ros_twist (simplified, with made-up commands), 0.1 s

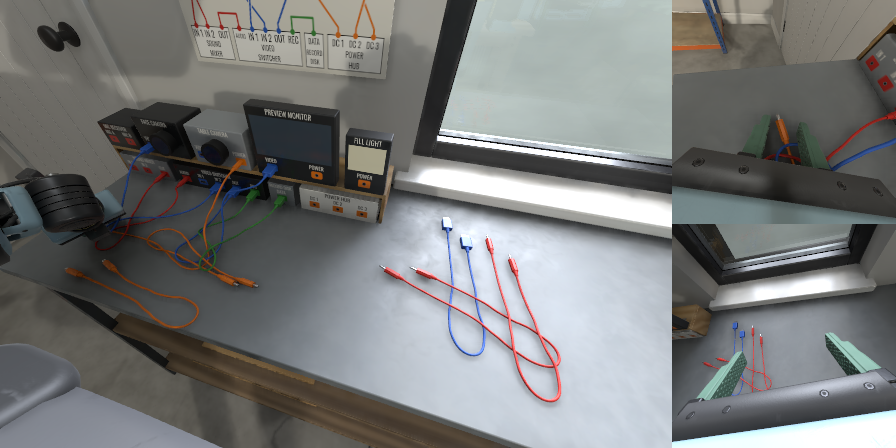R 504 -345 264, 70 11 -71, 15 -99 -1, 110. L 463 632 16, 29 65 -71, 91 -41 0, 38. Base. Head 17 46. Camera 230 22 430, 67 21 -72, 29 -96 0

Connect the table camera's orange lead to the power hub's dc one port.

right_twist: {linear: {x: 0.000, y: 0.000, z: 0.000}, angular: {x: 0.00, y: 0.00, z: 0.00}}
right_gripper: {position: 0.110}
left_twist: {linear: {x: 0.000, y: 0.000, z: 0.000}, angular: {x: 0.00, y: 0.00, z: 0.00}}
left_gripper: {position: 0.038}
cmd_vel: {linear: {x: 0.000, y: 0.000}, angular: {z: 0.00}}
head: {pan: 0.00, tilt: 0.00}
